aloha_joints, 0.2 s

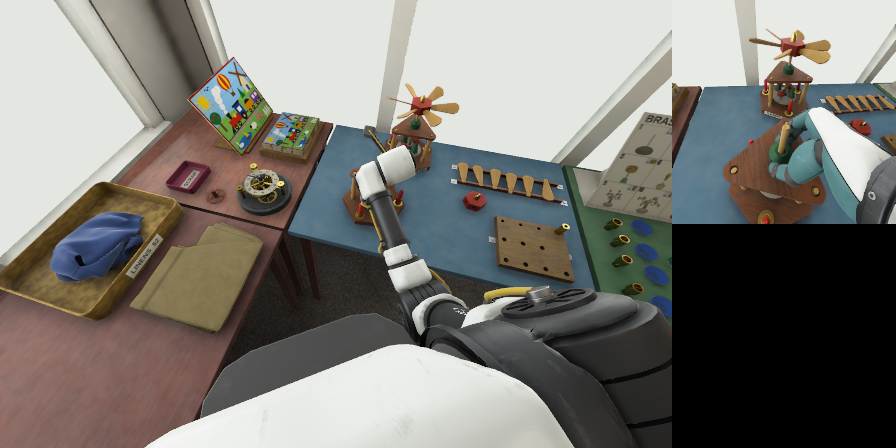R joints 16 9 94 -15 -71 74, 556 -340 162, 43 20 -88, 43 -90 0, 30, tips 16 19 125, 23 63 126, 6 65 124, -10 43 56, -22 42 51. Torso joints 442. Base. Camera 58 -27 732, 52 -18 -83, -32 -95 0
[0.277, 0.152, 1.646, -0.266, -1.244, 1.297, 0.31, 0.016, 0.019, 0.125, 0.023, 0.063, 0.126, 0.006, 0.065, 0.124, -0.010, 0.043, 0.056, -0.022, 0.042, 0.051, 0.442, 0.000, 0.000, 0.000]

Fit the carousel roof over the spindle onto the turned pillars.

[0.275, 0.151, 1.642, -0.268, -1.242, 1.298, 0.16, 0.019, 0.043, 0.119, 0.021, 0.044, 0.118, 0.006, 0.062, 0.123, -0.010, 0.042, 0.056, -0.021, 0.041, 0.052, 0.442, 0.000, 0.000, 0.000]
